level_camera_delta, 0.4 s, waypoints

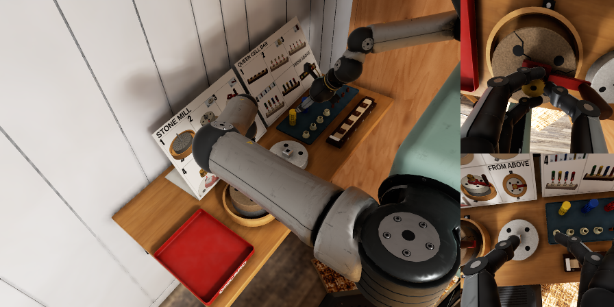R 153 799 908, -43 82 38, 66 0 75, 49, tips 0 -34 145, 23 103 129, 0 32 147, -23 103 129. L -51 909 691, 1 100 0, 52 -1 85, 26, tips 0 17 143, 23 1 143, 0 -26 147, -23 3 142. Base. Camera 1038, -10 74 66, 99 13 0

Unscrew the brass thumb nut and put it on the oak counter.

R499500500500500500501t500500500i500500500m500500500r500500500 L495500497499396500484t500481491i500499501m500524492r500502499 B500500500
